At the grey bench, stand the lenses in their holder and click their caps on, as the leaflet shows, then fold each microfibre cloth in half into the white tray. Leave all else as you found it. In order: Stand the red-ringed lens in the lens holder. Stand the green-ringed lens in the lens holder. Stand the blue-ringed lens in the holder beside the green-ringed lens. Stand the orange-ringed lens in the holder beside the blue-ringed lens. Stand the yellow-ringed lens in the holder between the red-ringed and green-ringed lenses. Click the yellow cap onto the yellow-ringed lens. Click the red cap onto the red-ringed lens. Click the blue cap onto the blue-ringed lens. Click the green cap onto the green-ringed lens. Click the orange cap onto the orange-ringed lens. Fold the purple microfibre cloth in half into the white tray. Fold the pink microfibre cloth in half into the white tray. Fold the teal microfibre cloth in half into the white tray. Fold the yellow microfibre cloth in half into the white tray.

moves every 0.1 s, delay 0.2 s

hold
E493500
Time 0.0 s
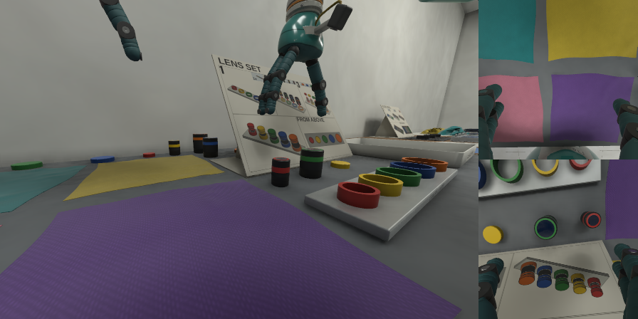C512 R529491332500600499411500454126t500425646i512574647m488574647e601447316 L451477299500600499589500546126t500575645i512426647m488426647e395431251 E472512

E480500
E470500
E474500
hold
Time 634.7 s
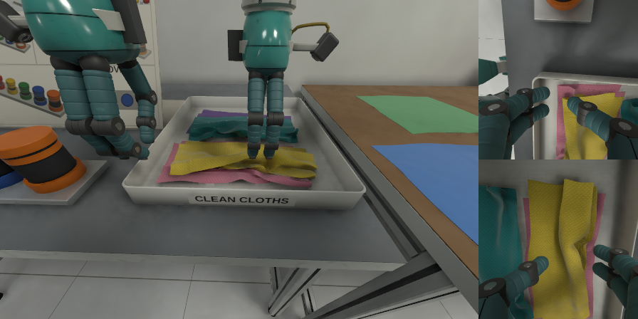C540 R509534312500599490496490401052t500480645i512549647m488549647e581479297 L468531298499600491504509600020t500519645i512482647m488482647e395463289 E500540

R500500500
Rt500504500i500496500m500496500
R502500503499500500500i500489500m500488500
R504501506t500505500i500489500m500488500
R505501507499500500500t500504500i500488500m500488500
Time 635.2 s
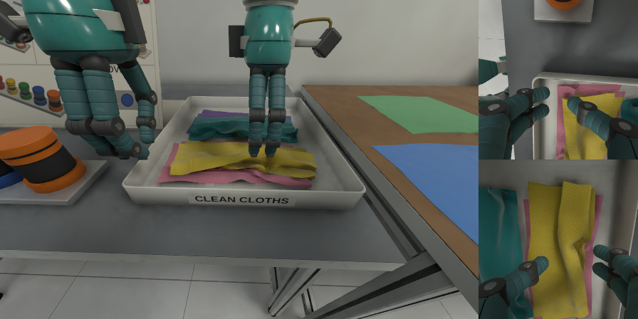C540 R509534312500599490496490401049t500482645i512547647m488547647e581479297 L468531298499600491504509600020t500519645i512482647m488482647e395463289 E500540

R505501507499500500500t500504500i500488500m500488500
R505501506499500500500t500503500i500488500m500488500
R504501506499500500500t500502500i500488500m500488500
R504502506499500500500i500487500m500488500
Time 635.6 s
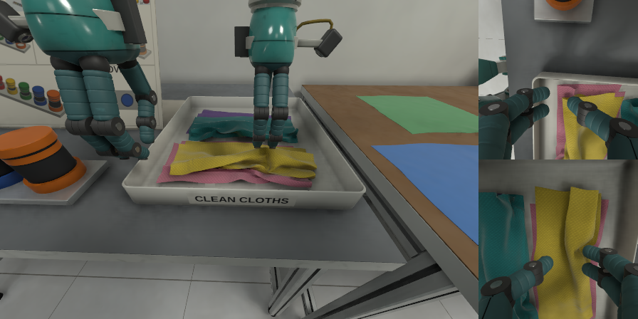C540 R511534314500599488497488401031t500486645i512535647m488534647e581479296 L468531298499600491504509600020t500519645i512482647m488482647e395463289 E500540

R504503505499500500500i500487500m500488500
R503504504i500487500m500488500
R502505502t500503499i500498499m500499499
R501505501t500507497i500497498m500497498
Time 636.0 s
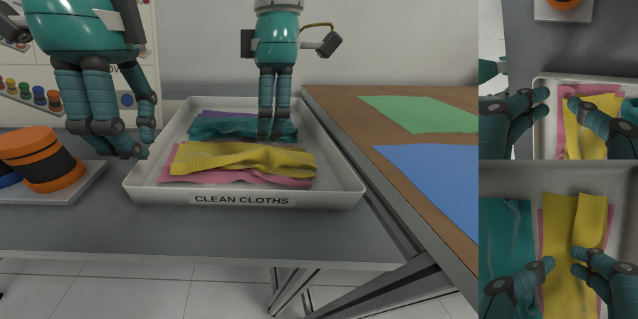C540 R512535317500599486497486401015t500488645i512520647m488520647e582479296 L468531298499600491504509600020t500519645i512482647m488482647e395463289 E500540

R500505500t500501500i500498500m500499500
R500505500t500503499i500493499m500494499
R500505500t500507497i500490497m500490498
R500505499t500497501i500498500m500499500
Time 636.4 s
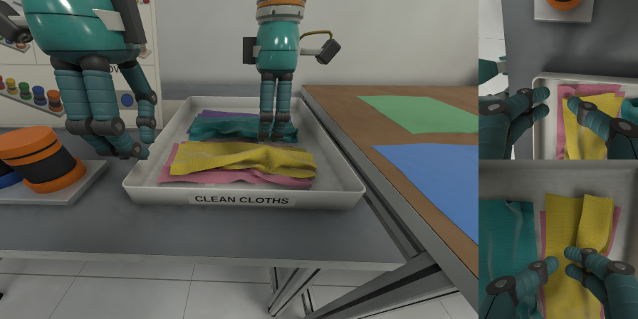C540 R513537317499599486497486401005t500492644i512514646m488515646e582480296 L468531298499600491504509600020t500519645i512482647m488482647e395463289 E500540

R500505499t500498501i500500501m500501500
R500505499t500493503i500503502m500502502
R500505499
R500505499
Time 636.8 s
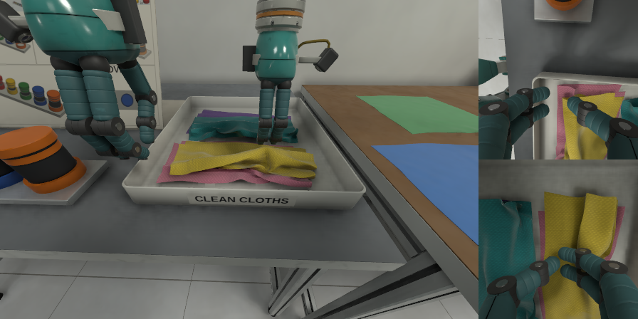C540 R513540317500599486496486401001t500492644i512509646m488511645e582482296 L468531298499600491504509600020t500519645i512482647m488482647e395463289 E500540

R499505498
R499505498
R500505498
R500505499
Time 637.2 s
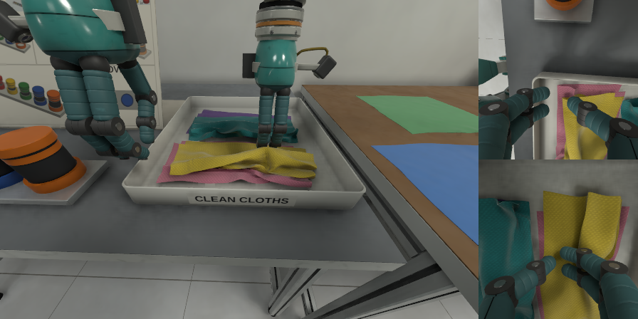C540 R513542317500599486496486401005t500489645i512510646m488511647e582483295 L468531298499600491504509600020t500519645i512482647m488482647e395463289 E500540

R500505499
hold
hold
hold
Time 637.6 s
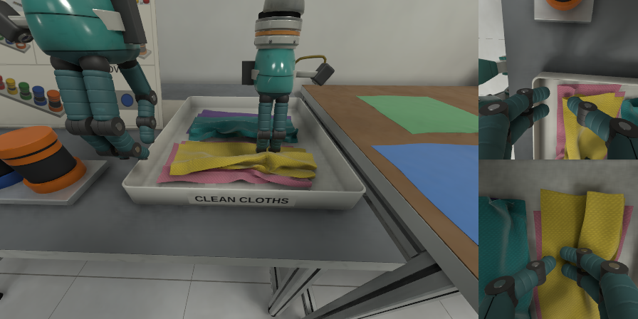C540 R513544316499599486496486401004t500489645i512510646m488511647e582484295 L468531298499600491504509600020t500519645i512482647m488482647e395463289 E500540

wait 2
Ri500505499m500505499
Ri500506500m500506500
Ri500511503m500511503
Ri500511503m500511503
Ri500511503m500511503
